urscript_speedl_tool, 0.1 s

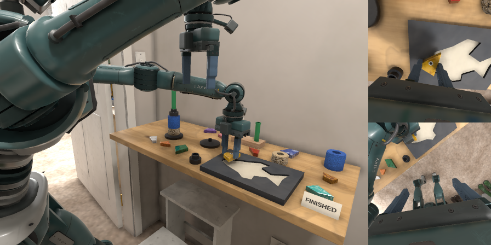R 34 53 551, 0 100 0, 45 0 -89, 110. L 162 308 679, 0 100 0, 65 0 -76, 36. Base. Camera 357, 0 28 96, 100 -1 0

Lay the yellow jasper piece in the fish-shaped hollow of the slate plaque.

speedl(in_tool([0.000, 0.000, 0.000, 0.00, 0.00, 0.00]), a=5) # right
rq_move(0) # right
speedl(in_tool([0.001, -0.010, 0.009, 0.00, 0.00, 0.00]), a=5) # left
rq_move(188) # left
set_base([0.000, 0.000, 0.00])
